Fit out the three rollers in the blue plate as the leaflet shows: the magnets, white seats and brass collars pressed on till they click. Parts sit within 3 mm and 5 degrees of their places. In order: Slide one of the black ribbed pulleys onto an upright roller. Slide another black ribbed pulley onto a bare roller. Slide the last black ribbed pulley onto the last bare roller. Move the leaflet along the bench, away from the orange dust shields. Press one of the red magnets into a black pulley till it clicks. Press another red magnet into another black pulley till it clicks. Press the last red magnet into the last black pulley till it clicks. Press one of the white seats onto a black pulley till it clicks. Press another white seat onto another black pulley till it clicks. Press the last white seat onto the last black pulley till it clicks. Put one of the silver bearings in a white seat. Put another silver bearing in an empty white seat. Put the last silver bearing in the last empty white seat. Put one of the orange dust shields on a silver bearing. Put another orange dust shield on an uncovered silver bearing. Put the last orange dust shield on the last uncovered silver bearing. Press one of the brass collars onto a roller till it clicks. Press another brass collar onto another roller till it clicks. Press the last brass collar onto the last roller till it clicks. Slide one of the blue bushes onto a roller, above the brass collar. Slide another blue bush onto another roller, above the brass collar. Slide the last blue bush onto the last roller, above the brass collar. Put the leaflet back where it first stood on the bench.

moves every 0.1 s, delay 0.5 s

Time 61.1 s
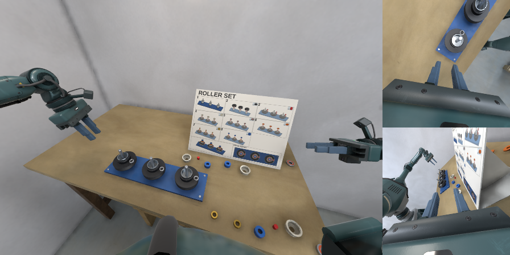C538 R603581325403515519524550583036e633547248 L407583343528596502507500400028e379528268

R505499515
R508499528
R511499537e490490550
R513499542e485497555 Le499502500
R513499540e481505556
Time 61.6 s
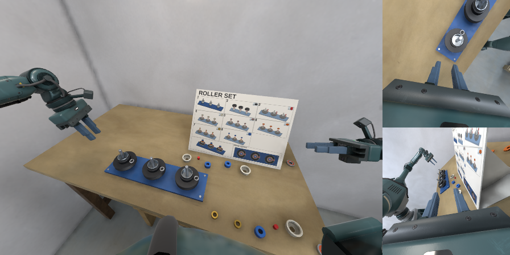C538 R603581325403515519524550583036e633547249 L407583343528596502507500400028e379528269

R510500535
R507500530
R505499519
R503500511
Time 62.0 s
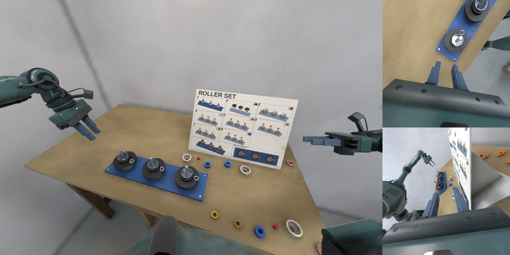C538 R608580339403515519524550583036e629543267 L407583343528596502507500400028e379529268

R502500505
R501500502
hold
hold
